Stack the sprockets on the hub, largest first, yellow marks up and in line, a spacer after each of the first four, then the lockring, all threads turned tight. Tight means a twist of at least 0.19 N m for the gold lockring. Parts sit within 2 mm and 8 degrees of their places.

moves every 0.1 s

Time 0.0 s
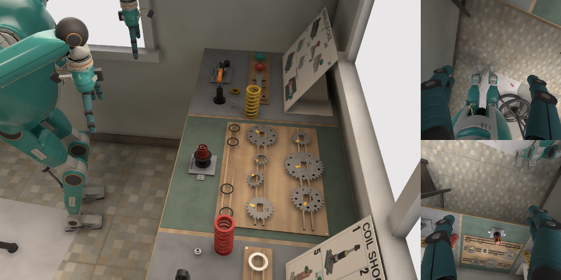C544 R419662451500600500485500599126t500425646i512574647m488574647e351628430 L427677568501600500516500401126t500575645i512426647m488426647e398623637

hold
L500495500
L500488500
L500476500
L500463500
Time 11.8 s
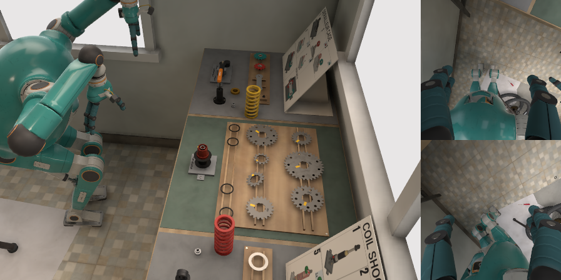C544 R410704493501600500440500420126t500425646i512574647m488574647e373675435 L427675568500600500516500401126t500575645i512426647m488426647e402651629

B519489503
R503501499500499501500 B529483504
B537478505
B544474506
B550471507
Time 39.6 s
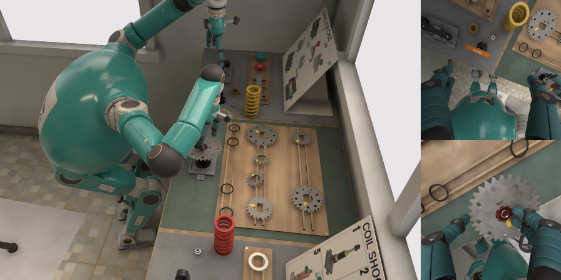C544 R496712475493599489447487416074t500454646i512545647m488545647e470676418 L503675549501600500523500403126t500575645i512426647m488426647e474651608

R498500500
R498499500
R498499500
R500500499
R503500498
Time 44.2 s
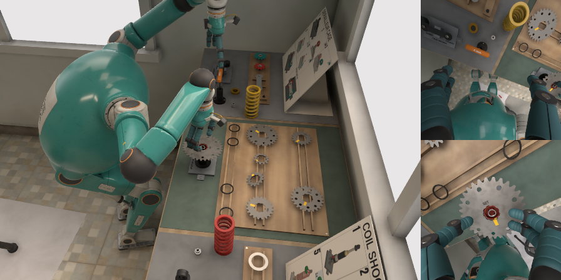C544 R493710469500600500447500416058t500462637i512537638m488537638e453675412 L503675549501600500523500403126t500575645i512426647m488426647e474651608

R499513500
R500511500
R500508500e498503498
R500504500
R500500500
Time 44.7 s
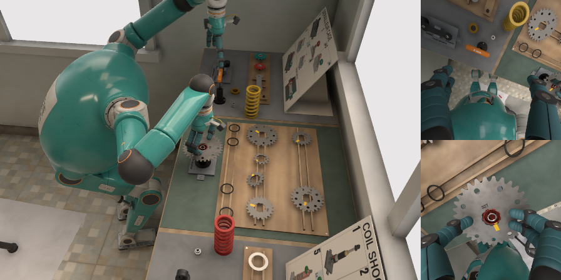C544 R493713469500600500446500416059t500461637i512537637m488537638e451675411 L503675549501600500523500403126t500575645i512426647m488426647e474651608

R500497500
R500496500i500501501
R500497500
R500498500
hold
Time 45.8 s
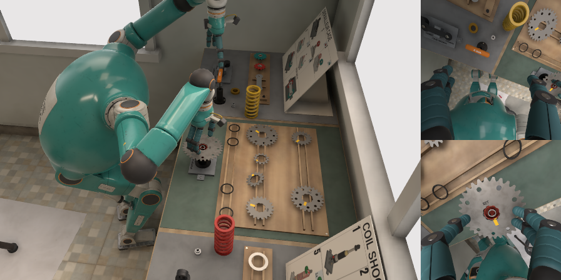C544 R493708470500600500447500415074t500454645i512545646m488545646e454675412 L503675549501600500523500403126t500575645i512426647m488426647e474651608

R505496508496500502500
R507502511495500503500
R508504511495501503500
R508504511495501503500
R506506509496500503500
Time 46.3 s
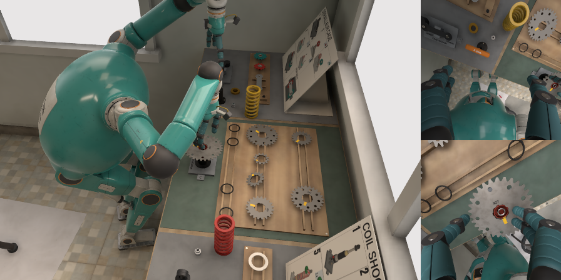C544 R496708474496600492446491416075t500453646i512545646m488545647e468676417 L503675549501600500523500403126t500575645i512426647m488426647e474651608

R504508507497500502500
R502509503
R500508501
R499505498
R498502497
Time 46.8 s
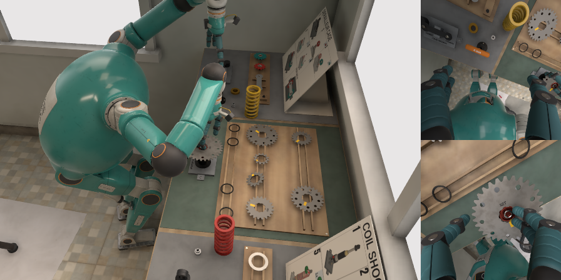C544 R497712476493599489446487417075t500453646i512545646m488545647e471677418 L503675549501600500523500403126t500575645i512426647m488426647e473651608

R498501497
R498500498
R498500500
R497500501
R497500501t500499500i500499500m500499500
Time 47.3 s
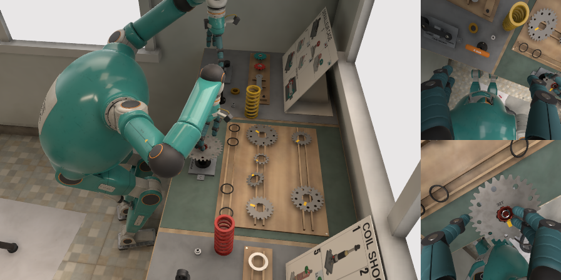C544 R496713476493599489446487417075t500453646i512545646m488545647e470677418 L503675549501600500523500403126t500575645i512426647m488426647e474651608

R498500500t500503500i500496500m500497500
R497500499t500507500i500494500m500494500
R497499499i500493499
R500499498t500505499i500495497m500496499
R503500497t500501500i500501501m500501500
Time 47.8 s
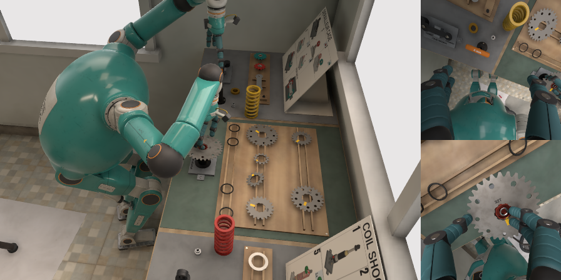C544 R495712475493599489446487417063t500459646i512538645m488540646e469676417 L503675549501600500523500403126t500575645i512426647m488426647e474651608

R501501499i500504501
R498500501t500495500i500507502m500505501
Rt500495500m500505501
R501500501m500505500
R503501503
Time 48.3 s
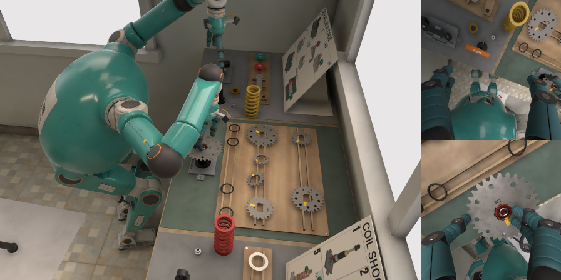C544 R495712475493599489446487417073t500454646i512544647m488545647e469676417 L503675549501600500523500403126t500575645i512426647m488426647e474651608

R504501506
R504500507m500499500
R504499507
R503499505
R502497502
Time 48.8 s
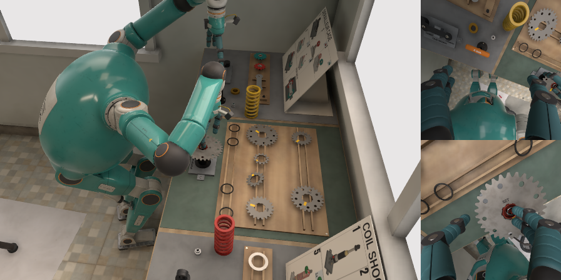C544 R497712478493599489446487417074t500454646i512545647m488546647e474677420 L503675549501600500523500403126t500575645i512426647m488426647e474651608

R500493501
R499489499
R497489494502500499500
R495492489504500498500
R492497484506500497500
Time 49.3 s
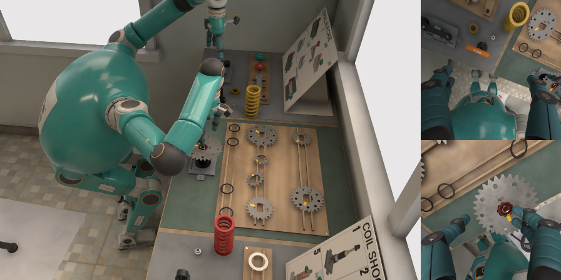C544 R496708476495600492446490416074t500454646i512545647m488545647e470676418 L503675549501600500523500403126t500575645i512426647m488426647e474651608

R491500481506500496500
R492501485505500497500
R495501490503500498500
R498500495502499499500
R499500497
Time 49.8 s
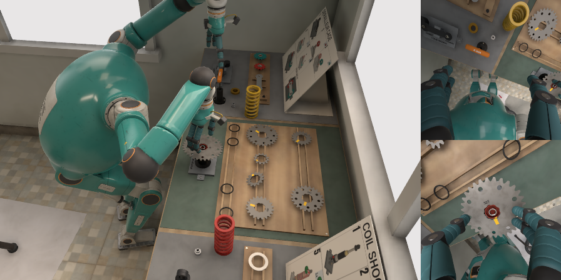C544 R493708470500600499446499416074t500454646i512545647m488545647e454675412 L503675549501600500523500403126t500575645i512426647m488426647e474651608

hold
hold
hold
R499501500t500491500i500509500m500508500
R499502500t500487500i500513500m500513500
R500502499
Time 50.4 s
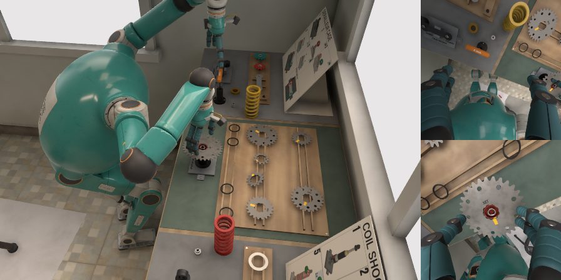C544 R492708469500600500446500416093t500444646i512554647m488554647e453675412 L503675549501600500523500403126t500575645i512426647m488426647e474651608

R500502499
R500502500
R500503500
R500503500
R500503500
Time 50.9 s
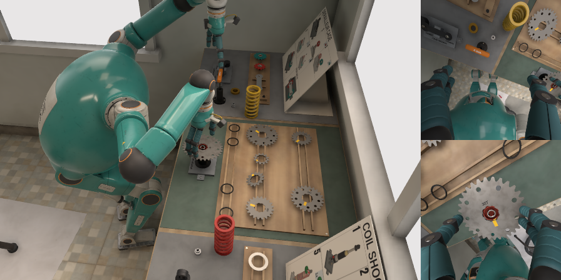C544 R492710469500600500446499416099t500441646i512557647m488558647e452675412 L503675549501600500523500403126t500575645i512426647m488426647e474651608

R500503500
R500503500
R500503500
hold
R500501499500498500500
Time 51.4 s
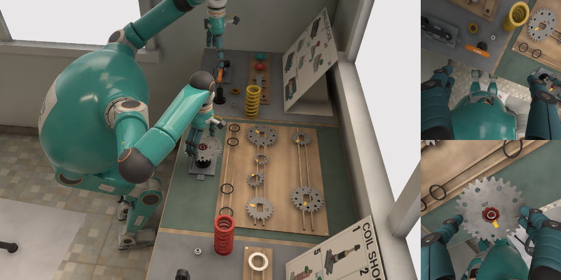C544 R493711469500600500447500415100t500441646i512558647m488558647e452675411 L503675549501600500523500403126t500575645i512426647m488426647e474651608

R500501499500496500500
R500501500500495500500
R500500500500495500500
R500500500501498500500
R500500500501503500500
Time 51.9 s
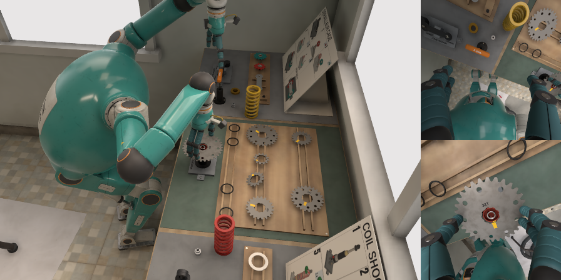C544 R493711469500600500452500412100t500441646i512558647m488558647e451675411 L503675549501600500523500403126t500575645i512426647m488426647e474651608

R499500499500505500500
R500500499500504500500e501503499
R500500500500501500500
R500500500500497500500
R500500500500495500500
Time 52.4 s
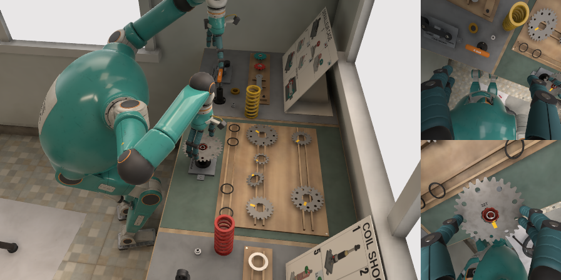C544 R492711469500600500450500413100t500441646i512558647m488558647e451675411 L503675549501600500523500403126t500575645i512426647m488426647e474651608

R500500500500496500500
R500500500500499500500
R500500500500503500500
R500500500500504500500
R500500500500504500500
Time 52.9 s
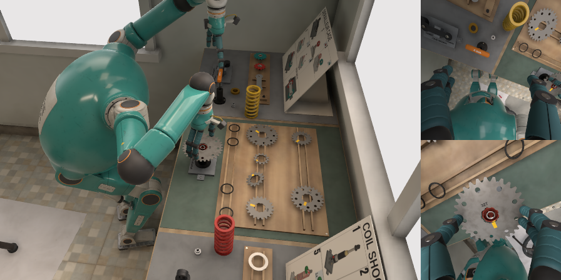C544 R492711469500600500449500414100t500441646i512558647m488558647e451675411 L503675549501600500523500403126t500575645i512426647m488426647e474651608

R500500499500501500500i500501499
R500500499500498500500
R500500500
hold
Ri500500501
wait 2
Ri500499500
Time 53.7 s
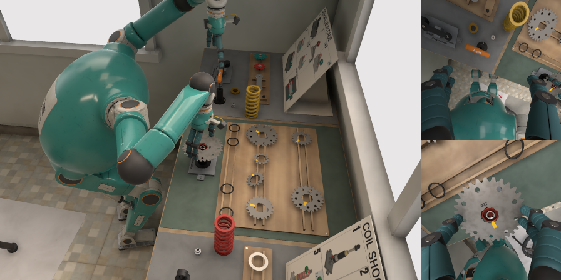C544 R492711469500600500450500414100t500441646i512559647m488558647e451675411 L503675549501600500523500403126t500575645i512426647m488426647e474651608

hold
R500501500
R500502500500499500500
R500502500500497500500
R500501500500495500500
R500501499500494500500
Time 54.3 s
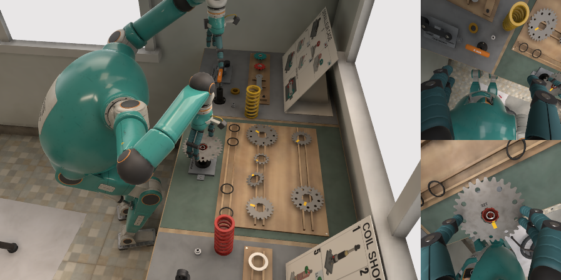C544 R492711469500600500453500412100t500441646i512558647m488558647e451675411 L503675549501600500523500403126t500575645i512426647m488426647e474651608

R500501499500494500500m500499500
R500501500500499500500
R500501500500503500500
R500501500500505500500
R500501499500504500500
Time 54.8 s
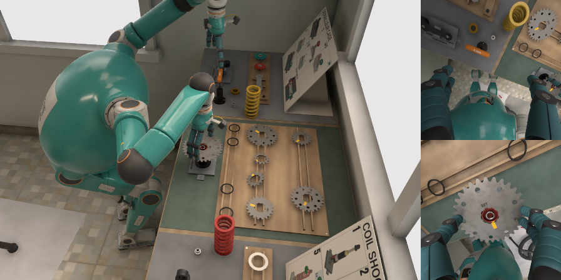C544 R492711468500600500454500411100t500441646i512558647m488558647e451675411 L503675549501600500523500403126t500575645i512426647m488426647e474651608

R500501499500501500500
R500501500501497500500t500501500
R500501500501495500500
R500501499500496500500
R500501499500499500500
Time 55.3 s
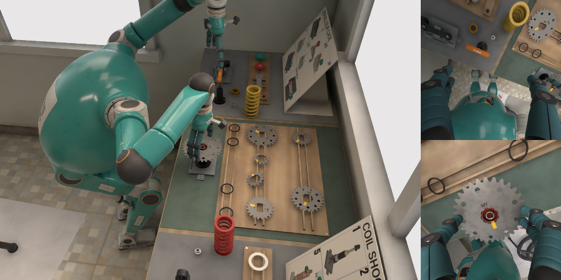C544 R492711468500600500457500410100t500441645i512558646m488558647e451675411 L503675549501600500523500403126t500575645i512426647m488426647e474651608

R500501500500503500500
R500500500500505500500
R500500500500504500500
R500500500500500500500
R500500500500498500500
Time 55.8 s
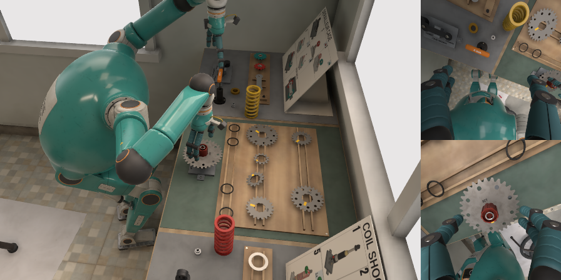C544 R492712468500600500453500412100t500441645i512558647m488558647e450675411 L503675549501600500523500403126t500575645i512426647m488426647e474651608

R500500500500498500500
hold
hold
R502495497500499500500t500508500i500491500m500492500
R506491492500498500500t500512500i500488500m500488500
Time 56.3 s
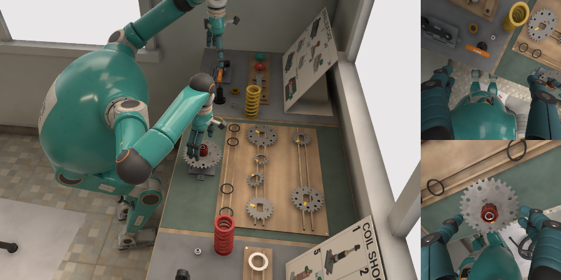C544 R493711468500600500455500411096t500443646i512556647m488556647e450675411 L503675549501600500523500403126t500575645i512426647m488426647e474651608

R514495480500495500500i500488500m500488500
R523502469500491500500t500506500i500488493m500488494
R527511463499489500500t500504500i500488489m500488489e491503497
R527519462499488500500t500505497i500487485m500488485
R525526465499488500500t500507493i500496493m500496493
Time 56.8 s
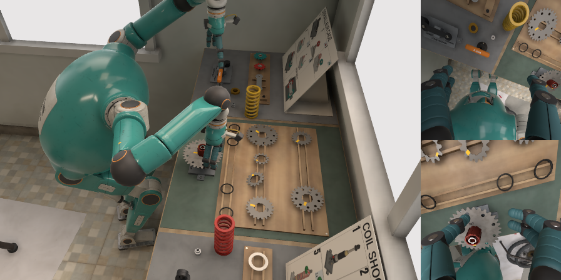C544 R503713454499600500468499405065t500454645i512536638m488536639e447676410 L503675549501600500523500403126t500575645i512426647m488426647e473651608

R521532469499488500500t500508490i500497495m500497495
R517534476499490499500t500511488i500501500m500501500
R513530482499492499500t500507498i500498499m500498499
R508522489499495499500t500497502i500499499m500498499
R503514496t500499498m500498498
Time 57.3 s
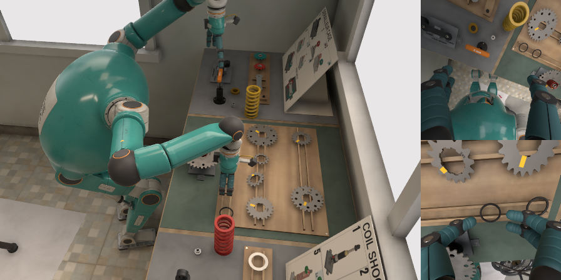C544 R512729440499600498486498401048t500466636i512531632m488532632e446675410 L503675549501600500523500403126t500575645i512426647m488426647e473651608

R501508499500499499500t500502494i500499499
R500504500t500503496m500500499
R500502500500500500500t500504498i500496499m500497499
Rt500499501i500499500m500499500
Rt500502499i500497499m500497499
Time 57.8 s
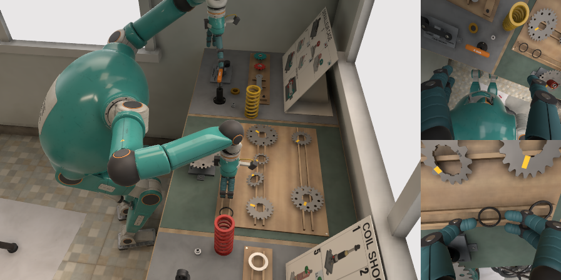C544 R513732439500600498487498401044t500468631i512529630m488529630e445675410 L503675549501600500523500403126t500575645i512426647m488426647e474651608

Rt500500498i500502500m500501500
Rt500500498
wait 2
R500504502
R499507503501500500500
R499508502
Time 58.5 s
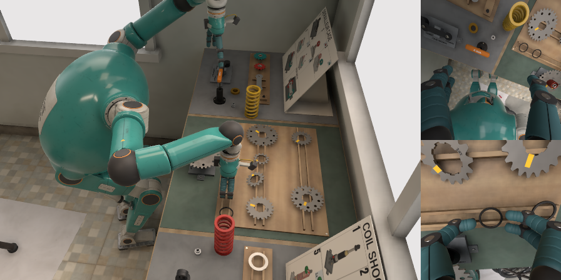C544 R513733440500600498487498401045t500468629i512530630m488530630e445675410 L503675549501600500523500403126t500575645i512426647m488426647e474651608

R499506500
R500504500
R500502500
hold
R500501500
hold
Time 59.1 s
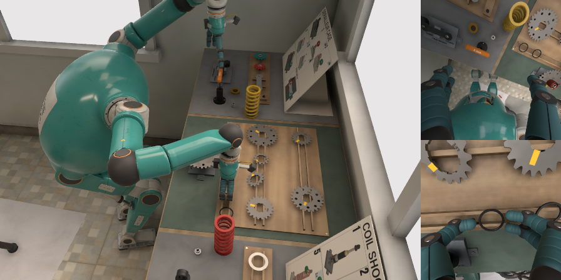C544 R513735440500600499487499401045t500468629i512530630m488530630e445675410 L503675549501600500523500403126t500575645i512426647m488426647e474651608

hold
Rt500506500i500496500m500496500
Ri500495500
Rt500506500m500495500
Ri500495500m500496500
Rt500497500i500496500m500500501
